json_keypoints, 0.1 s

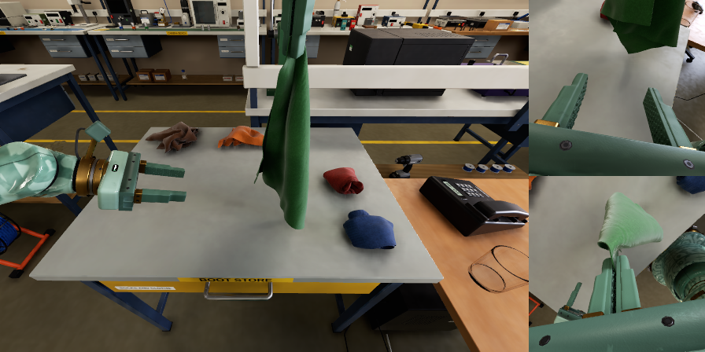R 510 -39 1214, 21 0 -98, -59 -80 -13, 2. L 488 176 975, 29 -86 -42, -95 -31 -2, 60. Base. Head 0 43. Camera 196 0 1270, 73 0 -68, 0 -100 0
{"right": {"points": [485.2, -38.9, 1331.8, 516.6, -30.1, 1215.8, 503.6, -47.6, 1213.1]}, "left": {"points": [453.0, 279.2, 1026.0, 449.6, 163.7, 974.4, 525.7, 188.7, 975.7]}, "base": [0.0, 0.0, 0.000], "head": [0.000, 0.752]}

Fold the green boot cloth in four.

{"right": {"points": [485.2, -38.9, 1331.9, 516.1, -30.7, 1215.8, 504.0, -47.0, 1213.2]}}
